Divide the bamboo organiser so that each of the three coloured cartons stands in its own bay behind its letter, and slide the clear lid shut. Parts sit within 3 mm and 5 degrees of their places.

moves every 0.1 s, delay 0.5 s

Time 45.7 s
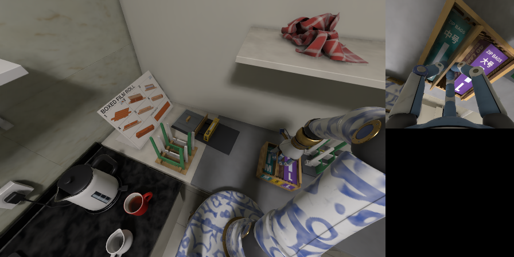C551 R604652327495600502593505463006t500487647i507507646m492506647e569538274

R461489526519502495500
R461490527519501497500
R459492528518501500500
R458494529517501502500
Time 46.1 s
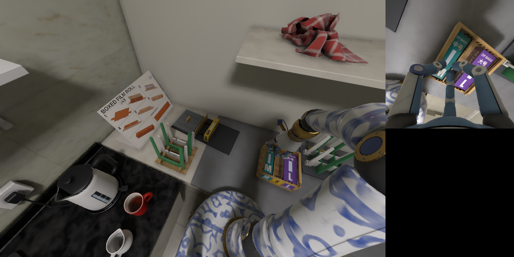C551 R595640333503599515592503462016t500482647i512509645m487509646e558533265

R457497531512500504500i501500500
R455500533507499506500
R455503534502499508500
R455506533499500508500
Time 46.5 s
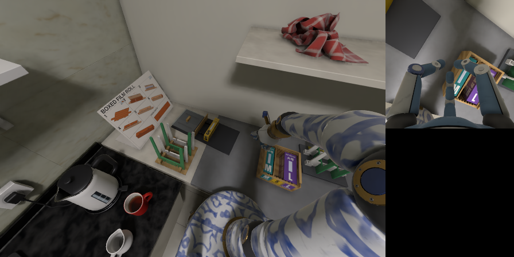C551 R578635345512591540592506460021t500481647i515510646m484510646e550531257

R456508533493500507500
R457510533488500506500e504514544
R460512532484501505500
R463513531482502504500
